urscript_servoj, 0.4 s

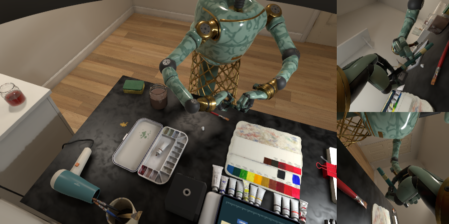R joints 52 67 122 79 -27 -81 -122, 378 -199 811, 28 64 -72, -39 76 52, 1, tips 15 30 90, 16 47 91, 5 38 53. L joints 64 2 107 68 120 22 106, 430 -199 830, 26 -69 -68, 6 71 -70, 0, tips 15 -28 90, 16 -45 92, 5 -36 55. Torso joints 542. Camera 816 -648 1475, -59 23 -77, 39 92 -2
servoj([0.9079, 1.1670, 2.1355, 1.3719, -0.4795, -1.4127, -2.1364]) # right
rq_move(253) # right
set_thumb([0.015, 0.030, 0.090]) # right
set_index([0.016, 0.047, 0.091]) # right
set_middle([0.005, 0.038, 0.053]) # right
servoj([1.1129, 0.0303, 1.8752, 1.1853, 2.0948, 0.3842, 1.8456]) # left
rq_move(255) # left
set_thumb([0.015, -0.028, 0.090]) # left
set_index([0.016, -0.045, 0.092]) # left
set_middle([0.005, -0.036, 0.055]) # left
set_torso([0.542])

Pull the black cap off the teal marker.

servoj([0.9049, 1.1695, 2.1353, 1.3734, -0.4778, -1.4128, -2.1397]) # right
rq_move(255) # right
set_thumb([0.016, 0.037, 0.087]) # right
set_index([0.017, 0.039, 0.087]) # right
set_middle([0.005, 0.038, 0.052]) # right
servoj([1.1146, 0.0294, 1.8767, 1.1813, 2.0963, 0.3875, 1.8457]) # left
set_thumb([0.016, -0.044, 0.082]) # left
set_index([0.019, -0.030, 0.081]) # left
set_middle([0.005, -0.037, 0.053]) # left
